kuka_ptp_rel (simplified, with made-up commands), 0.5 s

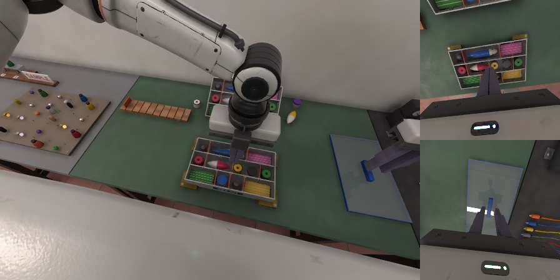R joints 102 71 -113 101 -88 79 -153, 432 -400 51, -1 0 -100, 3 -100 0, 28. L joints 109 10 -111 108 104 -68 92, 353 -4 80, 0 0 -100, -1 -100 0, 0. Torso joints 327. Base. Camera 139 15 483, 53 12 -84, 22 -98 0

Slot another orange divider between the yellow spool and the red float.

R: PTP_REL {A1 -0.10, A2 -0.02, A3 -0.03, A4 -0.05, A5 -0.03, A6 -0.12, A7 -0.02}
L: PTP_REL {A1 -0.76, A2 0.06, A3 -0.44, A4 -0.30, A5 -0.27, A6 0.39, A7 0.15}
